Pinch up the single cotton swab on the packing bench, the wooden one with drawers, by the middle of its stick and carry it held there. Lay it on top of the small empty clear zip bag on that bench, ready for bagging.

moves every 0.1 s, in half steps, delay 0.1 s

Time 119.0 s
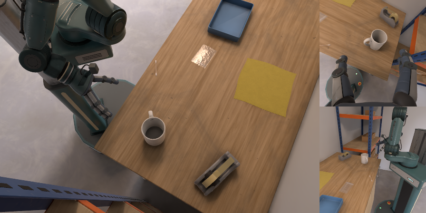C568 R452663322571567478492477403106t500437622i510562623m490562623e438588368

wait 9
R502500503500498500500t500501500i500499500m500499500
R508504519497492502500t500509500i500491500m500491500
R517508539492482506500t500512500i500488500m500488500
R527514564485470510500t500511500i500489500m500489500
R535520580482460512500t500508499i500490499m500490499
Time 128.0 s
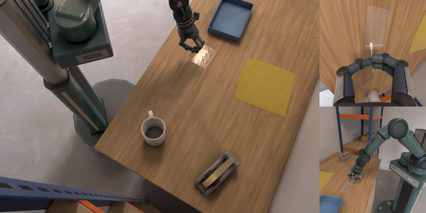C568 R523698386528593477584465459000t500493607i510505608m490505608e468605412

R541534506533514533500
R525534505526510528500
R514534503515506519500
R507530500508502509500
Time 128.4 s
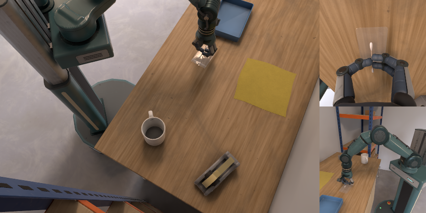C568 R532706389504600497583495444000t500493607i510505608m490505608e486614405

R503524501
R502516499
R499508498
hold
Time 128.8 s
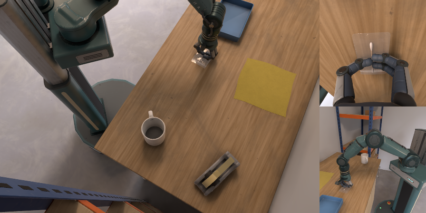C568 R534711389500600500582500443000t500493607i510505608m490505608e491619403

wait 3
R498498497
hold
R496498498
R497498499
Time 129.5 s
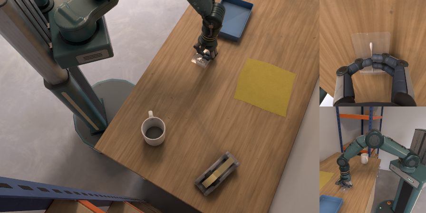C568 R533712389500600500582500443000t500493607i510505608m490505608e490619402

R499498498
hold
Ri500499500m500499500
R499498498t500501500
R499496498t500499500i500501500m500501500
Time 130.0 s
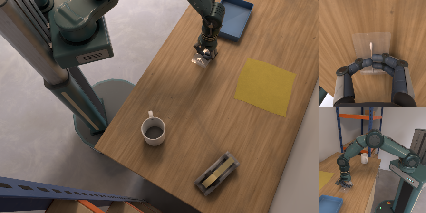C568 R533712389500600500582500443000t500493607i510505608m490505608e490619403

Rt500497500i500503500m500503500
R498496497t500496500i500504500m500504500
R498494497t500489501i500511500m500511500
R499490498t500482500i500517500m500517500
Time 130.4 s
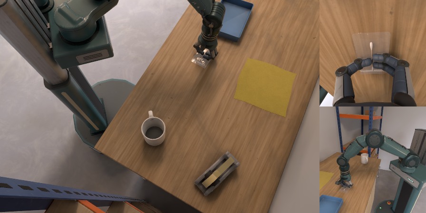C568 R533711389500600500582500443001t500491608i510507608m490507609e490618403

R497476499498500497500t500479503i500523502m500522502
R496460501497500492500m500518502
R493450500494500480500t500491502
R488448501491500470500
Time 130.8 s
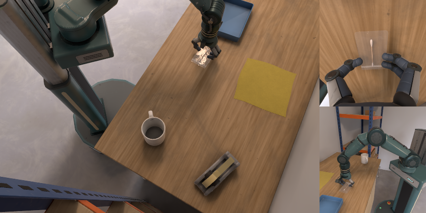C568 R533706390503600499582497443041t500471610i510527610m490526610e487615404

R485448503490500464500
R485450503490500464500t500500499
R484450501488500465500
R482452502489500469500
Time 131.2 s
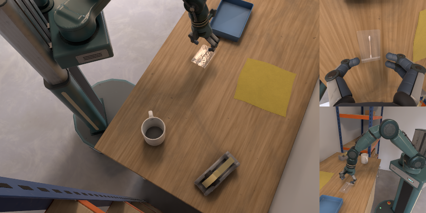C568 R531695390527596492579473445050t500467610i510532610m490531611e474604409

R482456502493500478500
R484464501497500488500
R492480498
hold
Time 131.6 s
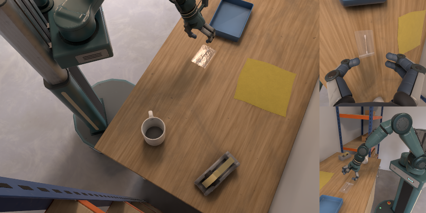C568 R528686391544589486572456447050t500467610i510532610m490532611e462598414

hold
hold
hold
hold
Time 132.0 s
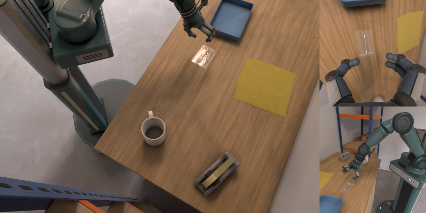C568 R528685391544589486572456447050t500467610i510532610m490532611e462597414

hold
hold
hold
hold
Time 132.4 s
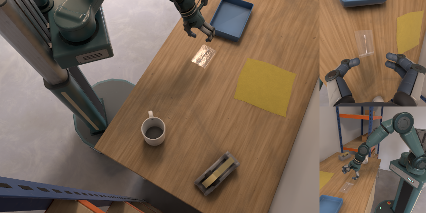C568 R528685391544589486572456447050t500467610i510532610m490532611e462597414

hold
hold
hold
hold
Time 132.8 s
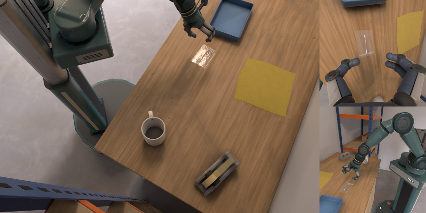C568 R528685391544589486572456447050t500467610i510532610m490532611e462597414

done
